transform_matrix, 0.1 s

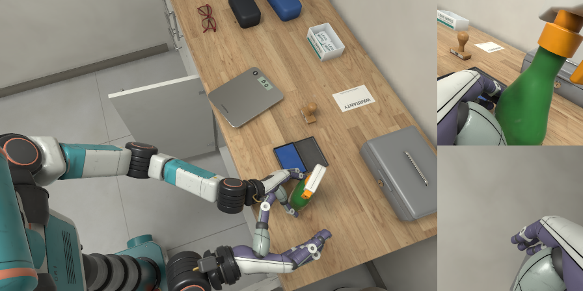R 540 -105 1259, 79 61 8, 61 -78 -14, 93, tips 15 -10 122, 21 103 119, 4 105 123, -13 105 119, -28 101 98. L 660 -14 965, 61 -58 -54, -68 -73 0, 93, tips 15 10 122, 21 -103 119, 4 -105 123, -13 -106 119, -28 -102 98. Camera 385 -170 1807, 11 41 -91, 95 -32 -3
right matrix: 0.022 0.612 0.790 0.540 -0.165 -0.777 0.607 -0.105 0.986 -0.143 0.084 1.259; gripper: 0.093; thumb: 0.015 -0.010 0.122; index: 0.021 0.103 0.119; middle: 0.004 0.105 0.123; ring: -0.013 0.105 0.119; little: -0.028 0.101 0.098
left matrix: 0.396 -0.685 0.612 0.660 -0.370 -0.729 -0.576 -0.014 0.840 0.002 -0.542 0.965; gripper: 0.093; thumb: 0.015 0.010 0.122; index: 0.021 -0.103 0.119; middle: 0.004 -0.105 0.123; ring: -0.013 -0.106 0.119; little: -0.028 -0.102 0.098

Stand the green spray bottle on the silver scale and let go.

right matrix: 0.021 0.613 0.790 0.541 -0.165 -0.777 0.607 -0.105 0.986 -0.143 0.085 1.259
left matrix: 0.397 -0.684 0.612 0.660 -0.369 -0.729 -0.576 -0.014 0.840 0.003 -0.542 0.965; gripper: 0.092; thumb: 0.015 0.005 0.122; index: 0.021 -0.099 0.120; middle: 0.004 -0.100 0.123; ring: -0.013 -0.101 0.119; little: -0.028 -0.099 0.100
